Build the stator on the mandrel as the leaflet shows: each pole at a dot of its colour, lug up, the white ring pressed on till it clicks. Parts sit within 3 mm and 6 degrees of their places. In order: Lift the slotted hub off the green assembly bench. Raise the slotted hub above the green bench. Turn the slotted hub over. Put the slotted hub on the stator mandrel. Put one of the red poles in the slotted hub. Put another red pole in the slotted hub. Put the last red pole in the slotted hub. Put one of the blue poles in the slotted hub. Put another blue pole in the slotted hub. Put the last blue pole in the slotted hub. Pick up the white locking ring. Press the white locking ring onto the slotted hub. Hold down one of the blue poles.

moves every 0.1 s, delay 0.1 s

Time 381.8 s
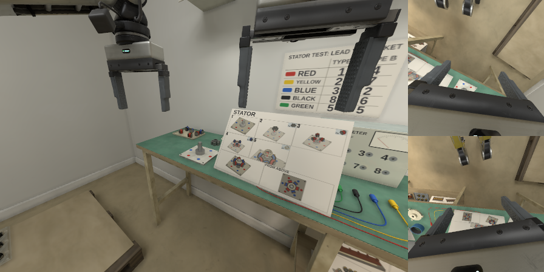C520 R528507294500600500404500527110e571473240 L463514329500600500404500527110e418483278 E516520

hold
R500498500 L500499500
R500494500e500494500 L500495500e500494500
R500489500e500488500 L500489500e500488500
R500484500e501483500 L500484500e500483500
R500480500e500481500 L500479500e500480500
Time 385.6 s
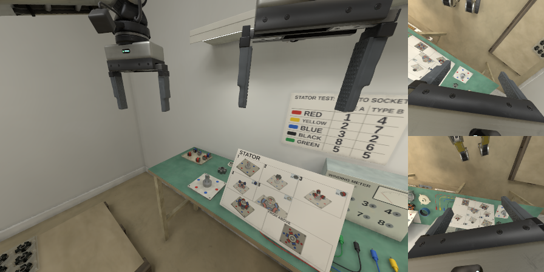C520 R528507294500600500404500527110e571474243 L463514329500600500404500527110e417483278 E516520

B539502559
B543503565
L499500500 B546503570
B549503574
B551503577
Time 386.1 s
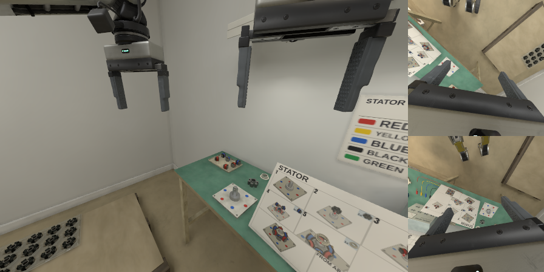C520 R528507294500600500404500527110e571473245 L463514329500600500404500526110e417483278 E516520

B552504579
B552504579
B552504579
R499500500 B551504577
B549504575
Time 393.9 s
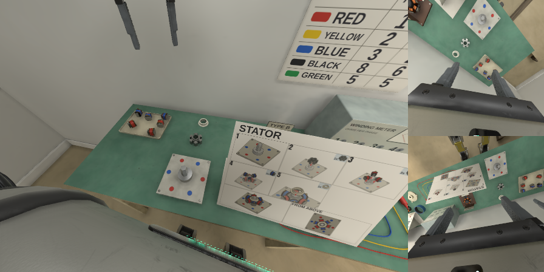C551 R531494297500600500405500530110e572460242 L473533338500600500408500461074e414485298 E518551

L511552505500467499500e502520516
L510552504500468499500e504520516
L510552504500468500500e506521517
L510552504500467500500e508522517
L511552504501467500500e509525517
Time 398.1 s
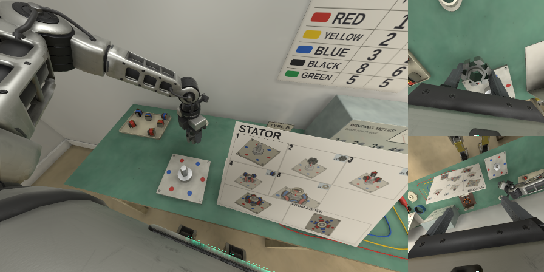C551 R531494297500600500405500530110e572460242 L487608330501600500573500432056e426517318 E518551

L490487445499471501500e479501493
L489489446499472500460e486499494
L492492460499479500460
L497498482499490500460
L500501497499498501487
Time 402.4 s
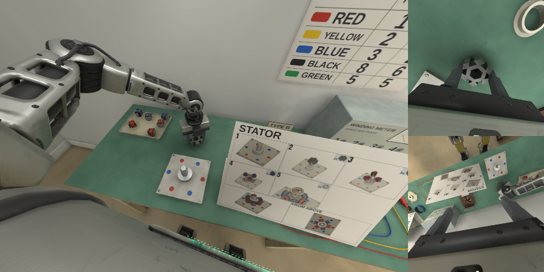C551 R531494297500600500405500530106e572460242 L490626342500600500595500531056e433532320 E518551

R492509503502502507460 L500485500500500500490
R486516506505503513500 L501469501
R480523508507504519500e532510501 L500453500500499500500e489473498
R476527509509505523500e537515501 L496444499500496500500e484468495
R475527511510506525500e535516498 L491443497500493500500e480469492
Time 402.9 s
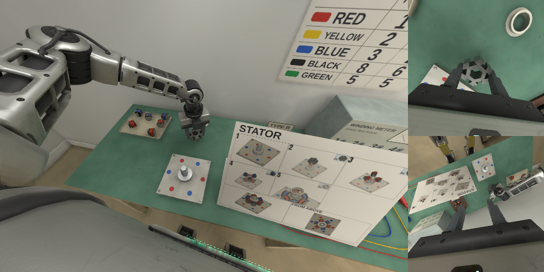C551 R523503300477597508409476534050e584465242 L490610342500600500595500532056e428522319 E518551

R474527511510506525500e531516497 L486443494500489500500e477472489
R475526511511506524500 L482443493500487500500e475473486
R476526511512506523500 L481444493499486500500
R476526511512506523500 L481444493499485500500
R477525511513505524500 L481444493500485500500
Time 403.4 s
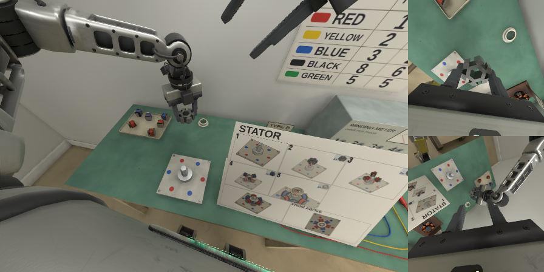C551 R510517307440574531434433534050e597473242 L481579339500600500585500552056e414508311 E518551

R477525511513505524500 L481444493500485500500
R477524510513505523500 L481444493499486500500
R477524510514506522500e481499524 L481446493499486501500e488482484
R477524512515506522500e474506538 L484454494500487501500e491483486
R476524515515506521500e471521551 L488464495500490500500e494488489
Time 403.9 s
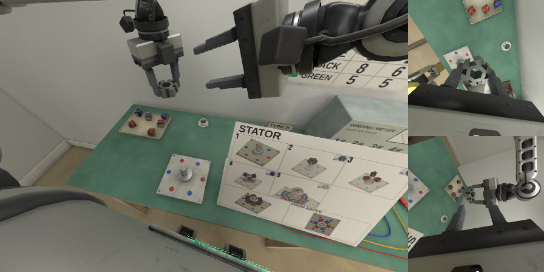C551 R497531313421532552473405518050e592477255 L471550335500600500568500573056e406499302 E518551

R470521519513505518500 L492475498499494500500
R465516524511505515500 L495485499500496500500
R470509521507503510500 L498491499
R479503515 L499494499500499500500
R490499508
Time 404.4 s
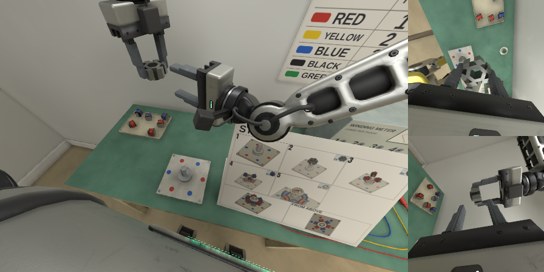C551 R481539323420500561500400500050e577492276 L468540333500600500561500579056e405497300 E518551

R497499503 L500498500
hold
hold
R495499505
R489500510501501500500
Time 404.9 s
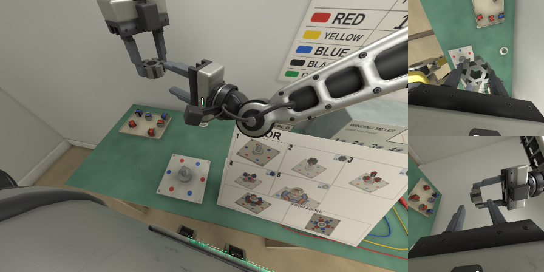C551 R479539325420500561500400500050e575492277 L468540334500600500561500579056e405497300 E518551

R483500514
R480500516
R479500516
R480500515
R484500513
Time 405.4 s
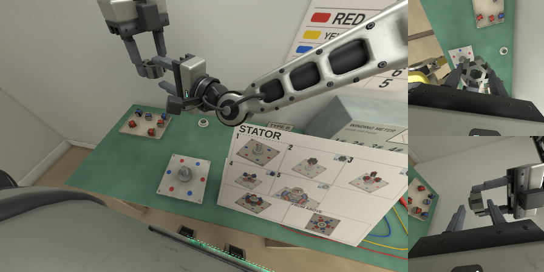C551 R469539333421499561500400499050e565496281 L468540334500600500561500579056e405497300 E518551

R488500510
R494499505
hold
hold
R500500500500500500460
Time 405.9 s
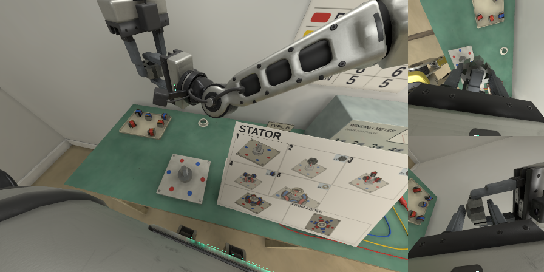C551 R464539336421500561500400500050e563497282 L468540334500600500561500579056e405497300 E518551

R500500500500500500460
R500500499500500500460
R500500499500500500490
R500500500500500500490
R500500500501500500490
Re498499500
hold
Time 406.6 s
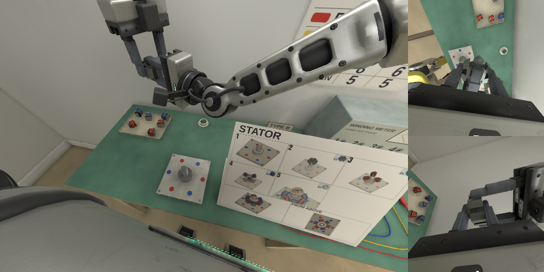C551 R464539336421500561500400500032e562497282 L468540334500600500561500579056e405497300 E518551

hold
hold
hold
L500500500499500500518
hold
hold
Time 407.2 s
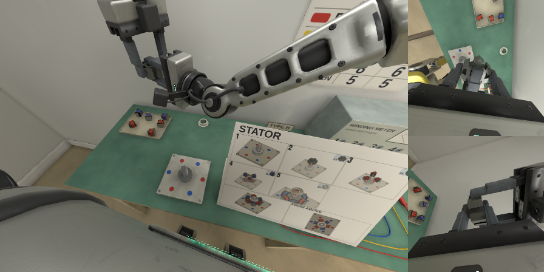C551 R464540336421500561500400499032e562497282 L468540334500600500561500579074e405497300 E518551

L500500499500500500500
L500497499
L500492500
L500484500
L500474500
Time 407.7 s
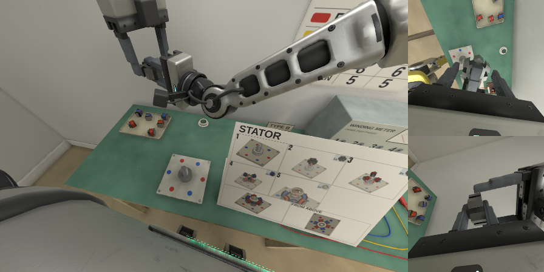C551 R464539336421500561500400499032e562497282 L468536334500600500561500579074e405495300 E518551

R500499500496500503500 L500473500
R500499500491500508500 L500480499
R500499500483500514500 L500489499
R500500500474499520500 L500495500
R500499499467499526500
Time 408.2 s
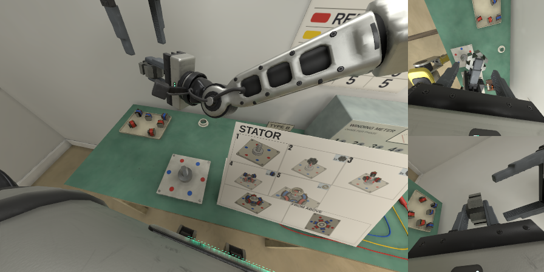C551 R464539336421500561524408531032e567503283 L468527334500600499561500579074e407492299 E518551

R501499500463500530500
R500499499460500532500
R500500499459500532500e514536502
R500500500460500532500
R500499500460499532500
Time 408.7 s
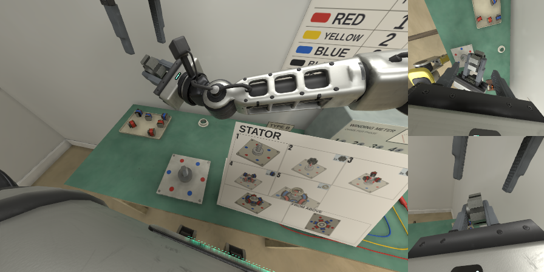C551 R464539336421500561559472576032e576523285 L468527334500600500561500579074e407492299 E518551

R500499500460499533500
R500499499460500533500
R500500499459500532500
R500499499459500532500
R500499500461500531500
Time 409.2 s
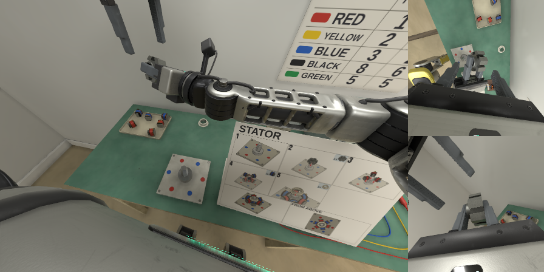C551 R464539336421500561546567559032e577543283 L468527334500600500561500579074e407492299 E518551

R499499500463499529500
R499499500467500526500
R500499499472500523500
R500500499479500518500
R500500499486500511500
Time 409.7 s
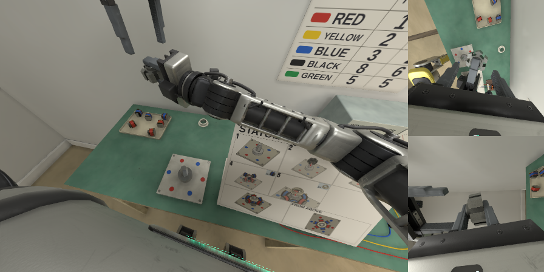C551 R464539336421499561505600508032e574556280 L468527334500600499561500579074e407492299 E518551

R499499500492500506500
hold
hold
hold
L501505500
L501512501501500500500
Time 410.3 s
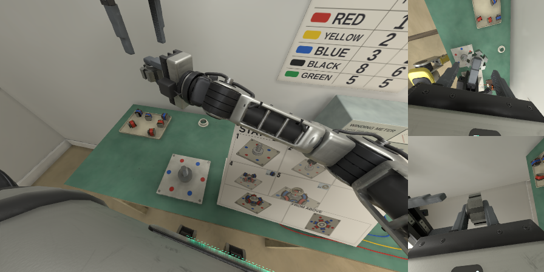C551 R464539336421500561500600500032e574557279 L468527334500600500561500579074e407492299 E518551

L500517501502500499500
L501520500
L501522500
L500522501
L500518500
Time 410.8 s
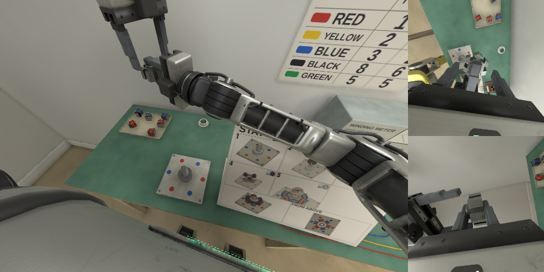C551 R464539336421500561500600500032e574557279 L468537334501600501561498579074e405497300 E518551

L500513500e498501499
L500507500
hold
hold
L500500499500500500460
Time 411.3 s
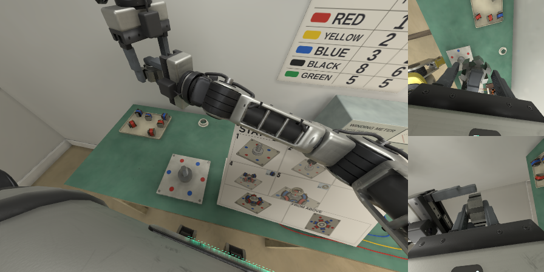C551 R464539336421500561500600501032e574557279 L468542334501600501561498579074e404497300 E518551

L500500499500500500460
L500500500501500500460
L500499500501500500490
L500499500500500500490
L500499500500500500490
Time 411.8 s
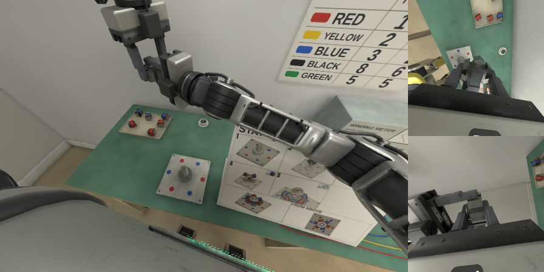C551 R464539336421499561500600501032e574557279 L468542334501600501561498579056e404498300 E518551

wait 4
R501500499500500500518
hold
hold
hold
R503501498 L500499500
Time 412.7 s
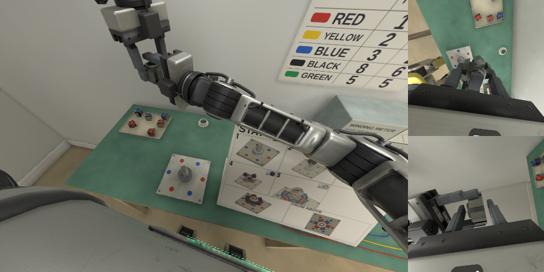C551 R464539336421499561500600501050e574557279 L468543334501600502561498579056e404498300 E518551

R509500493
R519500485
R531500476
R539500470
R543500466
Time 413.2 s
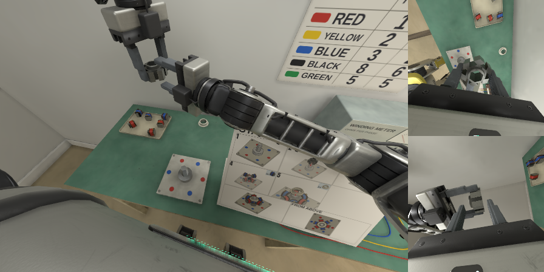C551 R477539326421500561500600501050e587559273 L468543334501600502561498579056e404498300 E518551

R546498469 L501502498500501500500
R549493476 L503509495500504500500
R551486486 L505520489500510500500
R551480498500499500500 L507532483500517500500
R551477506 L509541478500522500500
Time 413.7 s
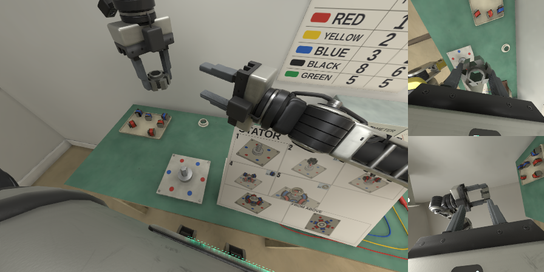C551 R504534316421500561500600500050e613549255 L470552330501600502572498569056e403501301 E518551

R550475510 L510546475500524501500
R548475511499500500500 L511546474500524501500
R545476511 L510545475499524500500e507511509
R539479510 L510546475499524500500e508510510
R528486507 L510547474500525500500
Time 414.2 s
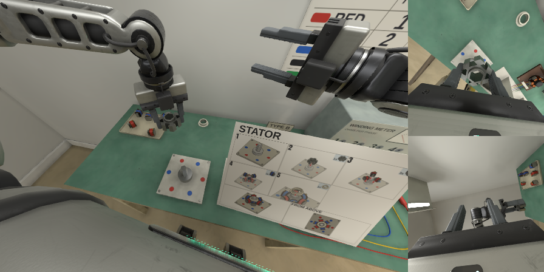C551 R529521322421500561500600500050e624519238 L476578316500600501596499529056e406508306 E518551

R516492504e501485490 L511546474500525500500
L510545475500524500500
L509541478500521500500
L507532482500517500500
L505521488500512500500
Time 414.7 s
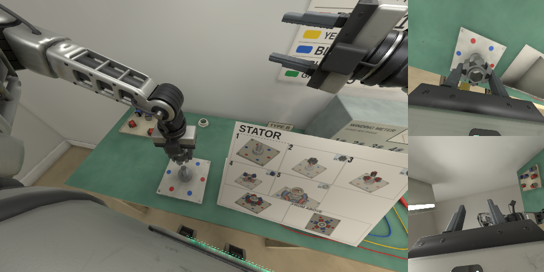C551 R533519323421500561500600499050e625515235 L481601303500600500599500488056e415518314 E518551

L503512492500507500500
L501507496500504500500
L501504498e505498502
L501501499500501500500e504498501
Le502500500
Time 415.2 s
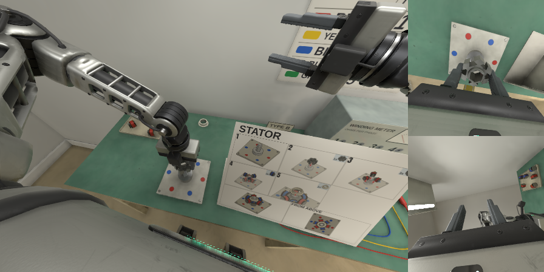C551 R533520323421500561500600500050e625515235 L482606301500600500598500480056e419520315 E518551

hold
L500499500
hold
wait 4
L500498500
hold
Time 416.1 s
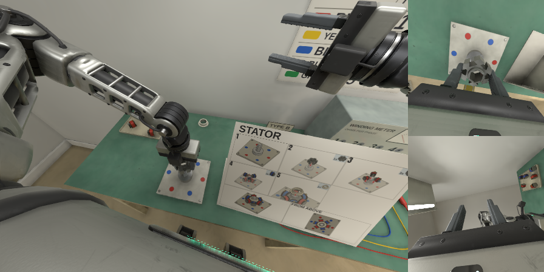C551 R533520323421500561500600500050e625515235 L482606301500600500598500479056e418520315 E518551

hold
hold
L498500499
L497502498499500499500
L498506498
L499508500
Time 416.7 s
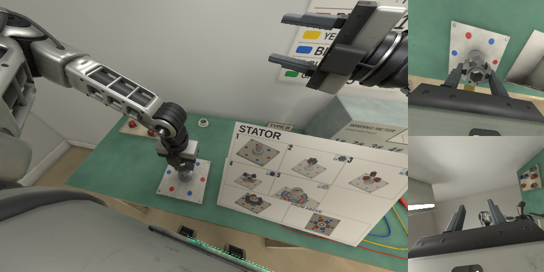C551 R533520323421500561500600500050e625515235 L481607300501600499598499479056e417521315 E518551

L500508500
L500506500
L500503500
hold
hold
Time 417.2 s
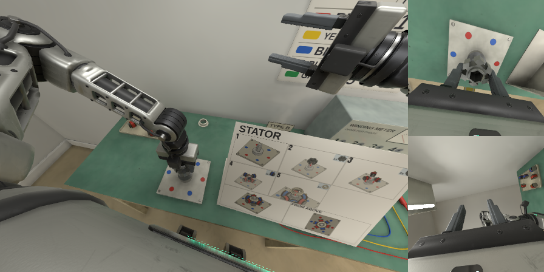C551 R533520323421500561500600500050e625515235 L481610300501600499598499479056e418523315 E518551

L500504500
L500510500
L500515500
L500518500
L500516500e501515500
